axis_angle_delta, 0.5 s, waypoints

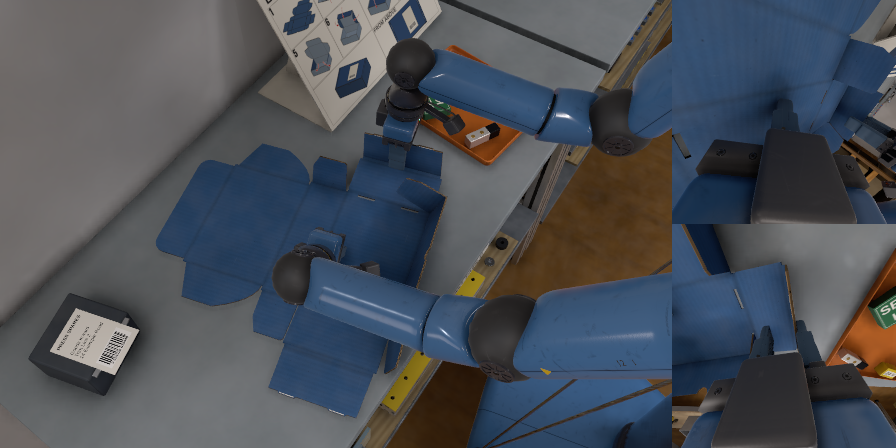R 531 -189 870, 3 -1 -100, 4 -100 1, 35. L 577 11 815, 3 -66 -75, 3 -75 66, 0. Base. Camera 324 530 1818, 23 -48 -85, -92 -38 -4

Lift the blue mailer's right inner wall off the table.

right position: 0.3 -1.4 -0.3; rotation: 0.15 -0.99 0.00 2.1; gripper: 0.0
left position: -0.3 -0.1 -1.8; rotation: 0.93 0.36 0.02 1.4; gripper: 0.0
base: 0.0 0.0 0.0
